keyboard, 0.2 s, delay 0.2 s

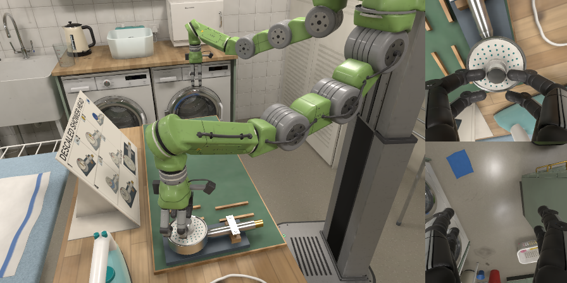R -97 567 1554, 0 100 0, 3 0 -100, 126, tips 18 -74 147, 18 74 147, -18 74 147, -18 -74 147. L -94 565 529, 0 100 0, -9 0 -100, 29, tips 19 22 131, 18 -23 130, -18 -22 131, -18 23 131. Base. Camera 653, -1 53 85, 100 2 0

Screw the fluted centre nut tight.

L> d5 s6 q25
